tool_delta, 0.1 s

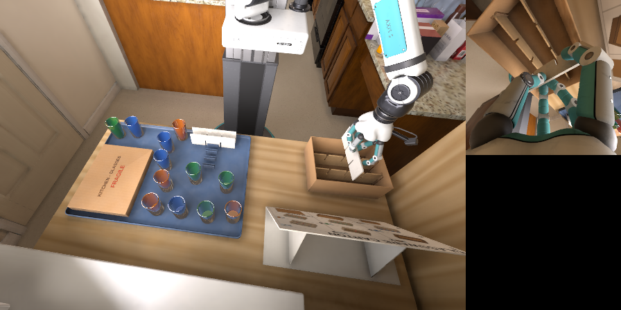R 432 576 425, 0 100 1, -100 0 8, 4, tips 0 -5 146, 55 -18 147, 7 10 145, -7 10 146, -54 -18 147. Base. Camera 1552, 1 83 56, 100 -2 0

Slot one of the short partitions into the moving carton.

R502488500501501504496t500508495i499500500m497495497r504494496l500500500 B500500500
